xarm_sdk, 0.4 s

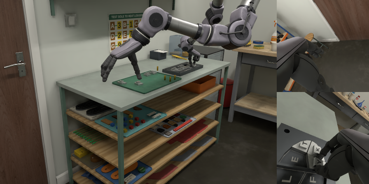R 36 -713 889, -2 -2 -100, -90 -44 3, 4, tips 15 32 124, 21 59 126, 5 45 63, -12 42 56, -28 39 52. L 593 424 1133, 0 0 -100, -100 0 0, 96, tips 15 12 123, 26 -105 124, 5 -106 125, -16 -106 122, -40 -102 103. Base. Camera 579 1264 1389, -5 -94 -35, -100 5 1
right.set_servo_cartesian([36.0, -712.8, 889.3, 178.3, -0.4, -64.2])
right.set_gripper_position(40)
right.move_thumb(15.4, 32.3, 124.3)
right.move_index(21.5, 59.1, 125.8)
right.move_middle(5.0, 44.5, 63.3)
right.move_ring(-11.7, 42.1, 55.6)
right.move_little(-27.6, 39.4, 51.5)
left.set_servo_cartesian([592.5, 424.2, 1132.6, -180.0, 0.0, -90.0])
left.set_gripper_position(850)
left.move_thumb(15.0, 12.0, 123.1)
left.move_index(25.9, -105.4, 124.4)
left.move_middle(5.0, -106.2, 125.3)
left.move_ring(-16.1, -106.3, 121.7)
left.move_little(-39.7, -102.0, 103.2)
base.move(0.0, 0.0, 0.0)

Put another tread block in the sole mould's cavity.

right.set_servo_cartesian([35.6, -710.8, 888.3, 178.2, -0.3, -64.2])
right.set_gripper_position(30)
right.move_thumb(15.7, 32.3, 123.8)
right.move_index(21.5, 60.1, 125.7)
right.move_middle(5.0, 44.3, 63.6)
right.move_ring(-11.8, 42.0, 55.6)
right.move_little(-27.8, 39.2, 51.8)
left.set_servo_cartesian([592.5, 424.7, 1132.9, -180.0, 0.0, -90.0])
left.move_thumb(15.0, 11.9, 123.1)
base.move(-0.2, -0.1, 0.0)
